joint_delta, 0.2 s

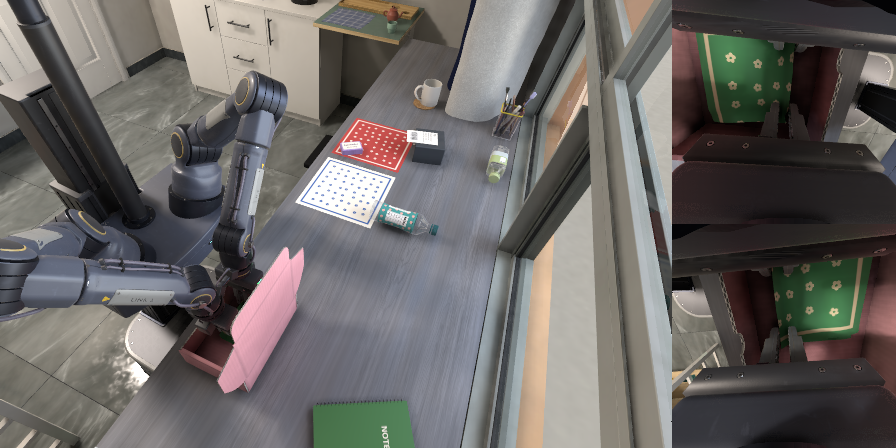R joints 19 40 31 123 -61 39 -34, 377 -138 24, 3 11 -99, 100 7 3, 13. L joints -19 53 21 109 -53 39 -6, 370 -52 24, 4 -10 -99, -100 -7 -3, 13. Torso joints 477. Base. Camera 781 -393 891, -28 60 -75, 89 46 4

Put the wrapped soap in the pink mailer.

R503494509506522516490500 L505496511508514505495500
